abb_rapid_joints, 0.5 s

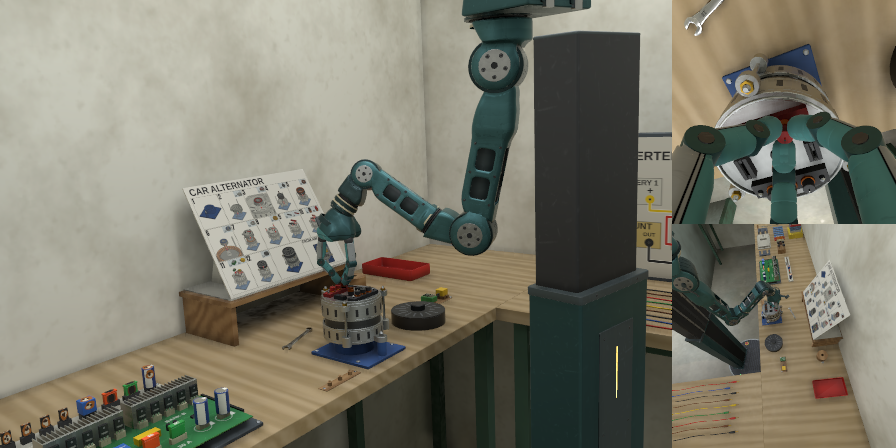R joints -29 4 122 14 -88 163, 377 197 163, -1 0 -100, -63 -77 1, 7, tips 0 -11 152, 10 6 152, -11 6 152. Torso joints 823. Base. Camera -777 1104 552, 78 -60 -18, -62 -78 -6
MoveAbsJ [-29.4,4.0,121.9,13.5,-88.3,162.9], vmax, fine, tool0;
g_MoveTo 7.1;
Set_thumb [0.0,-10.8,151.8];
Set_index [10.5,6.0,151.9];
Set_middle [-11.0,6.4,152.2];
Set_torso [823.2];
Set_base [0.0,0.0,0.0];

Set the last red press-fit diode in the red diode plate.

MoveAbsJ [-29.4,3.4,121.2,13.5,-87.1,162.6], vmax, fine, tool0;
g_MoveTo 0.0;
Set_thumb [0.0,-1.6,146.9];
Set_index [-2.2,-0.8,144.5];
Set_middle [2.9,-2.6,144.0];
Set_base [-0.1,0.0,0.0];
